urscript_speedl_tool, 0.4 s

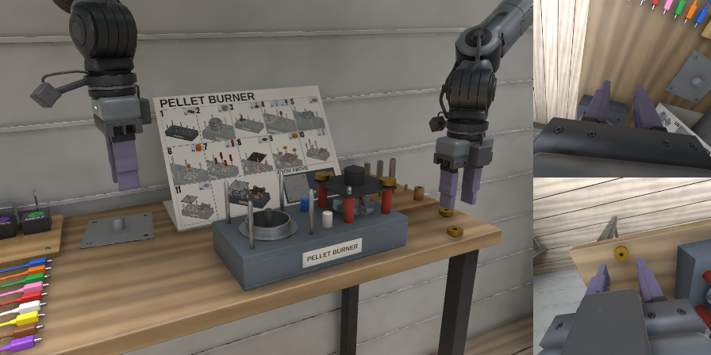R 359 295 737, 1 100 0, -92 1 -39, 44. L -218 186 587, 0 100 0, -51 0 86, 36. Base. Camera 373, -1 31 95, 100 3 0

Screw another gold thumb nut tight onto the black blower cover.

speedl(in_tool([0.003, -0.003, 0.039, 0.00, 0.00, -0.09]), a=5) # right
rq_move(135) # right
speedl(in_tool([0.000, 0.000, 0.000, 0.00, 0.00, 0.00]), a=5) # left
rq_move(157) # left
set_base([0.000, 0.000, 0.000])
